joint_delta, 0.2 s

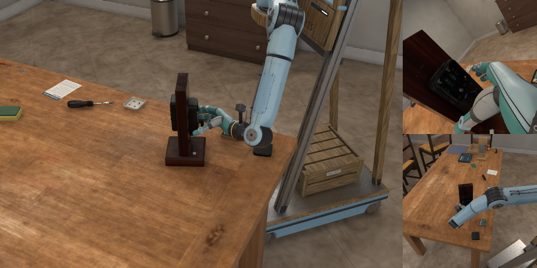R joints -69 81 -15 66 133 -90 47, 674 341 157, 91 -36 -22, -37 -93 2, 96, tips 10 -13 122, 22 117 119, 4 115 124, -13 107 122, -28 104 102. Torso joints 746. Camera 1040 1541 1069, -24 -75 -61, -95 32 -2

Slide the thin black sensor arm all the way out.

R498499501502501499502500t500501500i500500500m500500500r500500500
